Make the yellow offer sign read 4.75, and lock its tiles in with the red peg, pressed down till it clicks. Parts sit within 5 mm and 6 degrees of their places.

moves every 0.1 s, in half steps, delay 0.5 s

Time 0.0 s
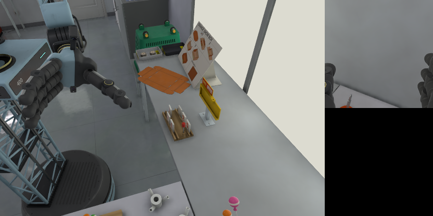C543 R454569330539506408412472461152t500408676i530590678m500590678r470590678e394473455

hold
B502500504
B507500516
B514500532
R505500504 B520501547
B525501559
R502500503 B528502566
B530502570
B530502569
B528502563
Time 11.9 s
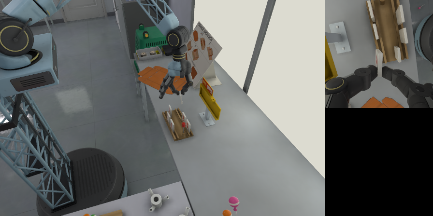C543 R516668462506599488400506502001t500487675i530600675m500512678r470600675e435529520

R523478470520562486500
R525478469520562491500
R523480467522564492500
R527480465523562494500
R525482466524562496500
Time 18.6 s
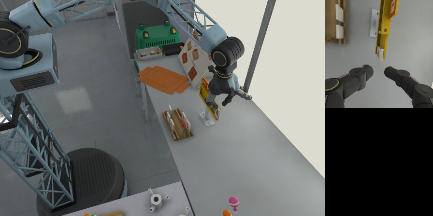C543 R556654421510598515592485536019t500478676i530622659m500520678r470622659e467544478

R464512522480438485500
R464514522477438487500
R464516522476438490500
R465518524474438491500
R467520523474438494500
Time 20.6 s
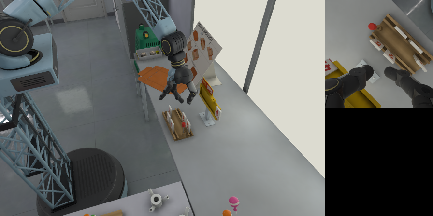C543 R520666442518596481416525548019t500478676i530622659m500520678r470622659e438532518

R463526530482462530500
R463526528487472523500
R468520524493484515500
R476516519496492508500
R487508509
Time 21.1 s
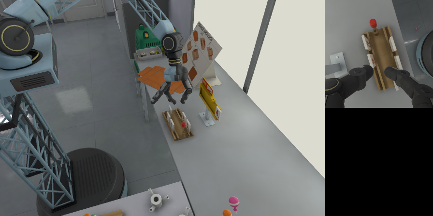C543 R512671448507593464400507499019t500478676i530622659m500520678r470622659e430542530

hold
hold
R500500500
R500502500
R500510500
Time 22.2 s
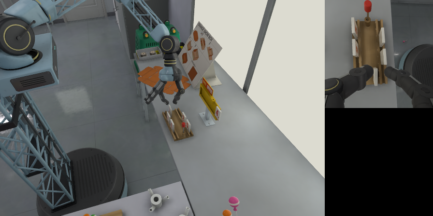C543 R504678454500590456402491481019t500478676i530622659m500520678r470622659e423551538

R498534501
R501526502
R502518499
R499510498
R499504498
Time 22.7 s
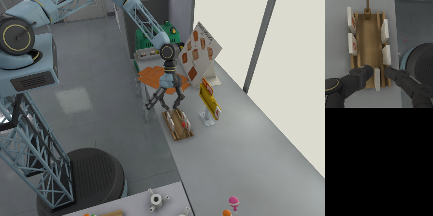C543 R504688455500590457402491481019t500478676i530622659m500520678r470622659e426557538

hold
hold
R500500500t500504500i500503497m500496500r500503497
Rt500505500m500495500
Rt500505500m500495500
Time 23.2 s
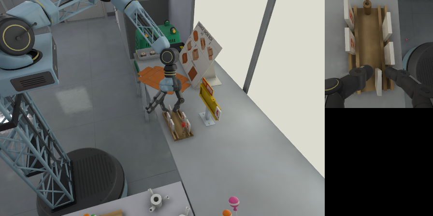C543 R504694455500590457402491481019t500478676i530622659m500520678r470622659e427561537

Rt500505500i500503497m500495500r500503497
Rt500505500m500495500
Rt500505500m500495500
Rt500501500m500499500
Rt500504498i500502498m500492496r500502498
Rt500509495i500499501m500484492r500499501
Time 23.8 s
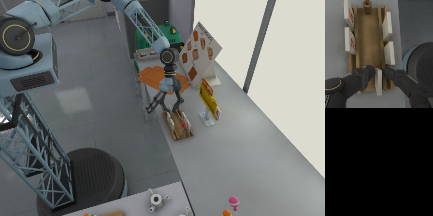C543 R504694455500590457402491481010t500482676i530622660m500515678r470622660e427561537

Rt500513494i500495504m500479490r500495504
R500494500i500493506m500481491r500493506
R500482500i500492506m500481491r500492506
R500464500i500493505r500493505
R500446500
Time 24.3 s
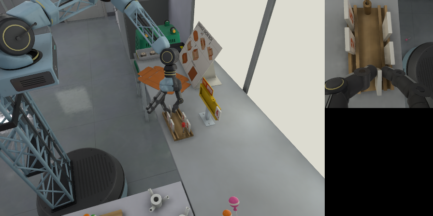C543 R504694455500590457402491481003t500485676i530620661m500512678r470620661e427561537

R507434495
R518434488i500501499r500501499
R536436471
R560440449
R576444431
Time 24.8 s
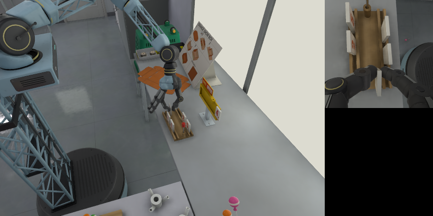C543 R504689455500590457402491481002t500486675i530608670m500511677r470608670e427559537

R586450417500498500500
R589458410
R590466409500496500500
R590476409
R592480408
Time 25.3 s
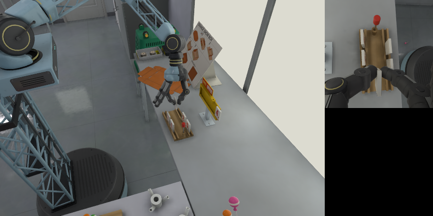C543 R511674449501590457402492481002t500486675i530604673m500511677r470604673e429550534

R594486411499498498500
R597494419
R594502435499496498500
R583508455
R567512478
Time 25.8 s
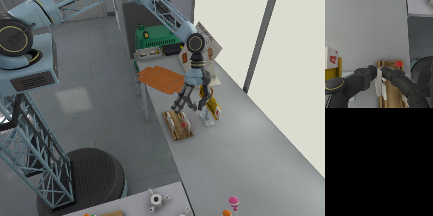C543 R535663425500590457403490479002t500486675i530603673m500511677r470603673e447551516

R547512494
R527508504
R509504503
hold
hold
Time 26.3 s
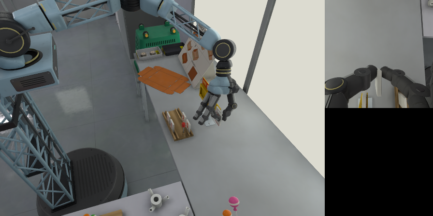C543 R557663409500590456403490478002t500486675i530603673m500511677r470603673e463560495

R498504508504498499500
R497510517506498498500
R494512523506498498500
R493510529504498499500
R493504532
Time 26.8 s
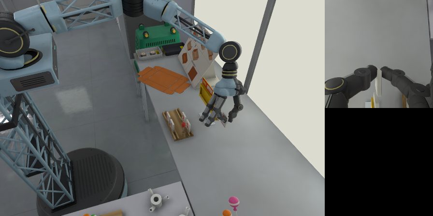C543 R563664408501590456403491477002t500486675i530603673m500511677r470603673e466565490

R492502530
R490500531
R490500531
R493500529
R494502526
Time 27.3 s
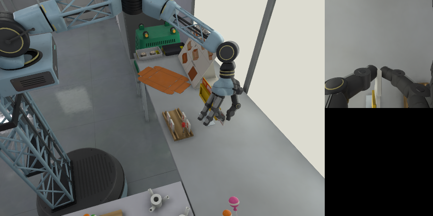C543 R562667413503591460403492476002t500486675i530603673m500511677r470603673e465563492

R497506517501500502500
R498510508
R499512503
R499510503
hold
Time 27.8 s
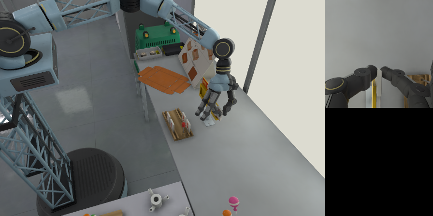C543 R560667421503592460403492475002t500486675i530603673m500511677r470603673e462562498

hold
hold
Rt500506497i500502499m500490496r500502499
Rt500499500i500501500m500499500r500501500
Rm500501500
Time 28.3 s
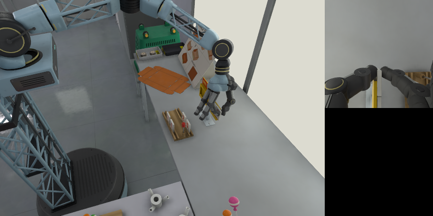C543 R560669423502592460403492475002t500486675i530603673m500511677r470603673e461564499

hold
Rt500499500i500499501m500501500r500499501
Ri500500501r500500501
Rt500495500i500503498m500505500r500503498
Rt500494500i500510493m500507500r500510493
Ri500512491m500505500r500513491
Ri500518486r500518486
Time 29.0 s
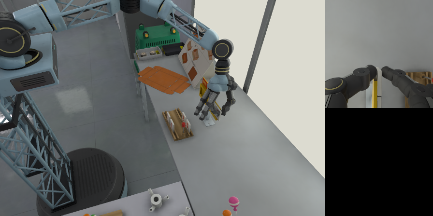C543 R560669423502592461403492475005t500485676i530604673m500513678r470604673e461564499

Rm500501500r500514489
hold
R500494500i500507494r500506495
R501484497i500505496r500505496e499482496
R502470496r500505496
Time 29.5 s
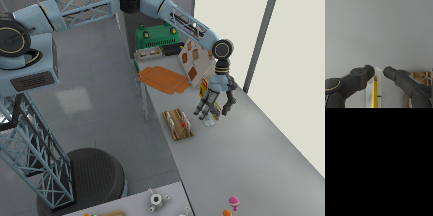C543 R560669423502592460403492475015t500480676i530606672m500518678r470606672e461564499

R501458494i500505495r500505496
R494454495i500505496r500504496
R482458495499500498500i500505496
R463470499496500498500
R440484505492500498500i500505495
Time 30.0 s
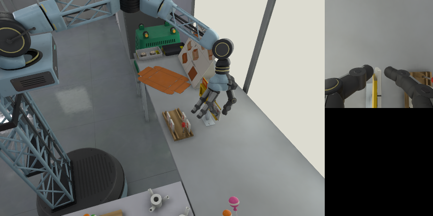C543 R560668423502592460403492475018t500478676i530616664m500520678r470619662e461562498

R419504509486498497500
R404528515483498497500
R404550520481500496500
R414564523481500496500
R431564523482500498500
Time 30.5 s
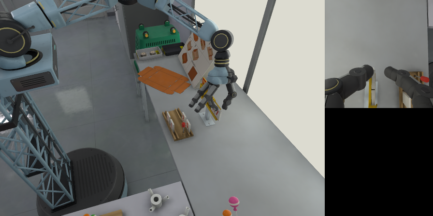C543 R556658422503591460403493475018t500478676i530621660m500520678r470624657e458554501

R444558521486500497500
R462546519492500498500
R475532513
R487518506
R494508502
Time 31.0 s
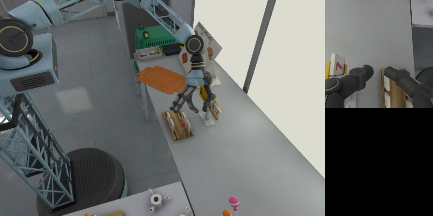C543 R535666425507585448403493475018t500478676i530625657m500520678r470624657e444557521

R498502501
hold
hold
R500510500
R500524500
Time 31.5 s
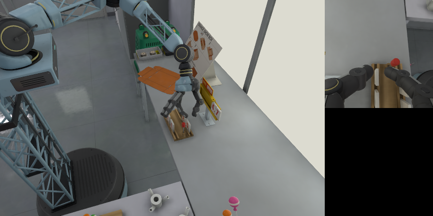C543 R526676429509581443403493475018t500478676i530625657m500520678r470624657e437566530

R498542501498500501500
R500550500
R500552500
R501546497
R501536494
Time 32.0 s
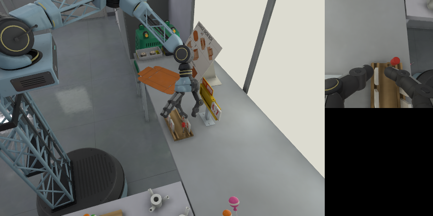C543 R525678429508582443403492475018t500478676i530625657m500520678r470624657e437567530

R503524491
R504516488
R504512488
R502506492
hold
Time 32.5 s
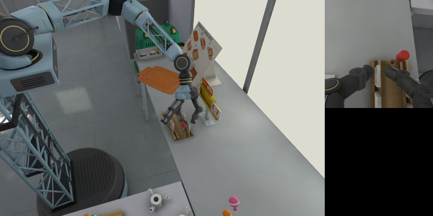C543 R525690429508581442403492476018t500478676i530625657m500520678r470624657e438576529

hold
hold
Rt500501500m500498500
R500500500t500505500m500495500
hold
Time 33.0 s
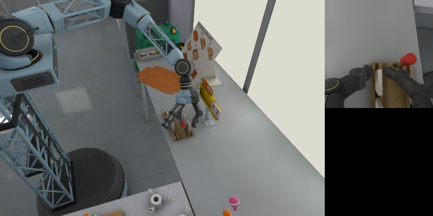C543 R526693427508581442403492475018t500478676i530625657m500520678r470624657e441579527

Rt500505500m500495500
Rt500505500m500495500
Rt500505500m500495500
Rt500505500m500495500
Rt500502499i500500501m500495498
Rt500506497i500496504m500488494r500495505
Rt500511494i500493506m500481490r500493506
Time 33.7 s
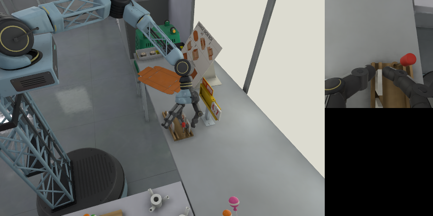C543 R526693427508581442403492475009t500482676i530625657m500515678r470624657e441579527

Rt500513494i500493506m500480490r500493506
R499494506i500492506r500492506
R495488511i500492506r500492506
R495476513i500492506m500481491r500492506
R496466512i500492505r500492505
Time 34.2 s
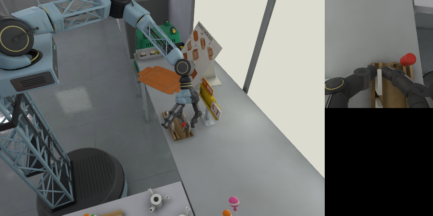C543 R526693427508581442403492475004t500485676i530625657m500512679r470624657e441579527

R498450508i500492505r500492505
R499440503i500492505r500493504
R502432496i500492505r500493504e497448499
R509434489e503452493
R529432475r500495502
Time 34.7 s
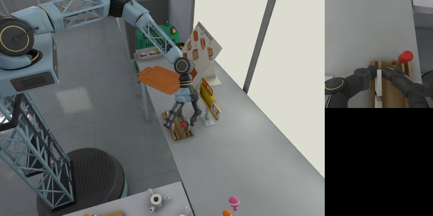C543 R526692428508581442403492475001t500486675i530613666m500511677r470613666e439577528

R548436457501502502500
R573442440r500497501
R589456429500504500500r500496502
R600472434
R603486441499502498500
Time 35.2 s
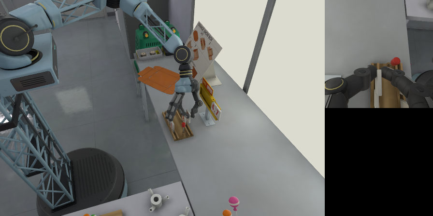C543 R526676429508581442403492475001t500486675i530601674m500511677r470601674e438566529

R592498461
R578506480
R557510498500500500500
R537508504
R518504505
